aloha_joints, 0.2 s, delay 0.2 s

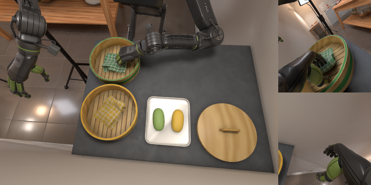R joints 103 32 -88 72 52 -76 62, 691 -243 240, 23 -8 -97, 90 -35 25, 70, tips 15 4 124, 21 89 125, 4 89 125, -12 90 121, -27 91 109. L joints 57 37 -61 113 81 -62 -15, 406 8 46, 1 -16 -99, -16 97 -16, 40, tips 15 -20 124, 21 -74 125, 4 -75 125, -13 -75 122, -28 -77 110. Torso joints 382. Base. Camera 803 195 742, -31 -11 -94, -22 98 -4
[1.003, 0.642, -1.065, 1.972, 1.411, -1.079, -0.265, 0.41, 0.015, -0.020, 0.124, 0.021, -0.074, 0.125, 0.004, -0.075, 0.125, -0.013, -0.075, 0.122, -0.028, -0.077, 0.110, 1.790, 0.567, -1.527, 1.250, 0.916, -1.325, 1.082, 0.73, 0.015, 0.004, 0.124, 0.021, 0.089, 0.125, 0.004, 0.089, 0.125, -0.012, 0.090, 0.121, -0.027, 0.091, 0.109, 0.382, 0.000, 0.000, 0.000]

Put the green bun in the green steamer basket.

[1.116, 0.633, -1.008, 1.972, 1.494, -1.177, -0.222, 0.42, 0.015, -0.020, 0.125, 0.021, -0.074, 0.126, 0.004, -0.075, 0.126, -0.013, -0.075, 0.122, -0.028, -0.077, 0.109, 1.790, 0.567, -1.527, 1.250, 0.916, -1.325, 1.082, 0.73, 0.015, 0.004, 0.124, 0.021, 0.089, 0.125, 0.004, 0.089, 0.125, -0.012, 0.090, 0.121, -0.027, 0.092, 0.109, 0.382, 0.000, 0.000, 0.000]
